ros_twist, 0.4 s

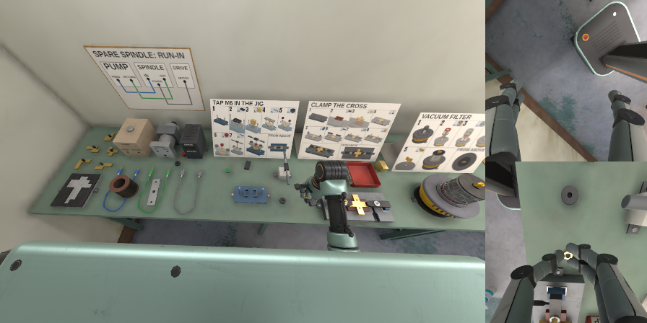R 378 -266 929, 0 0 -100, 99 11 0, 2, tips 0 -11 145, 12 8 146, -12 8 147. L 108 330 832, 0 0 -100, -64 -77 0, 126, tips 0 75 145, 12 -74 147, -12 -74 147. Base. Camera 120 3 1609, 54 2 -84, 3 -100 0

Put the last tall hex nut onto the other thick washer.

right_twist: {linear: {x: -0.010, y: -0.059, z: 0.041}, angular: {x: 0.00, y: 0.00, z: 1.23}}
right_gripper: {position: 0.000}
right_thumb: {thumb_x: 0.000, thumb_y: 0.000, thumb_z: 0.000}
right_index: {index_x: 0.000, index_y: 0.000, index_z: 0.000}
right_middle: {middle_x: 0.000, middle_y: 0.000, middle_z: 0.000}
left_twist: {linear: {x: 0.000, y: 0.000, z: 0.000}, angular: {x: 0.00, y: 0.00, z: 0.00}}
left_gripper: {position: 0.126}
left_thumb: {thumb_x: 0.000, thumb_y: 0.000, thumb_z: 0.000}
left_index: {index_x: 0.000, index_y: 0.000, index_z: 0.000}
left_middle: {middle_x: 0.000, middle_y: 0.000, middle_z: 0.000}
cmd_vel: {linear: {x: 0.000, y: 0.000}, angular: {z: 0.000}}
